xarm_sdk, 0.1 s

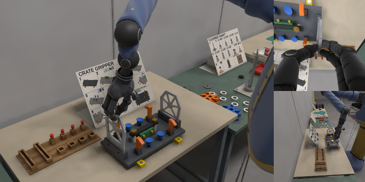R 663 -82 241, 23 -6 -97, 46 88 6, 1, tips 0 -12 176, 15 12 177, -15 11 178. Base. Camera 273 826 919, 27 -82 -50, -95 -32 1
arm.set_servo_cartesian([662.7, -81.7, 241.4, 176.5, 13.4, 151.6])
arm.set_gripper_position(8)
arm.move_thumb(0.0, -12.4, 176.2)
arm.move_index(15.2, 12.1, 177.4)
arm.move_middle(-15.2, 11.2, 178.2)
base.move(0.0, 0.0, 0.0)

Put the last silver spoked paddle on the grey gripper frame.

arm.set_servo_cartesian([662.9, -82.0, 221.0, 176.5, 13.3, 151.6])
arm.set_gripper_position(0)
arm.move_thumb(0.0, 12.0, 163.4)
arm.move_index(15.2, -6.9, 168.4)
arm.move_middle(-15.2, -8.9, 168.9)
